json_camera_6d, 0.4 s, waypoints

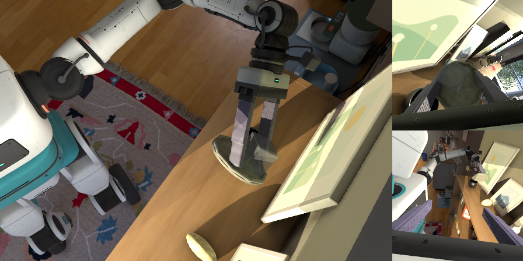R -399 190 662, 72 -39 58, 65 68 -35, 128. L 100 51 807, -18 97 15, -56 3 -83, 86. Camera 2017, -4 -36 -93
{"right": {"position": [-0.399, 0.190, 0.662], "rotation": [0.260, -0.624, -0.737, 0.647, 0.679, -0.346], "gripper": 0.128}, "left": {"position": [0.100, 0.051, 0.807], "rotation": [0.808, 0.233, -0.541, -0.562, 0.029, -0.827], "gripper": 0.086}}

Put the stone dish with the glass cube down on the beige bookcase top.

{"right": {"position": [-0.400, 0.190, 0.662], "rotation": [0.260, -0.624, -0.737, 0.647, 0.679, -0.347], "gripper": 0.128}, "left": {"position": [0.098, 0.052, 0.806], "rotation": [0.792, 0.236, -0.563, -0.590, 0.061, -0.805], "gripper": 0.097}}
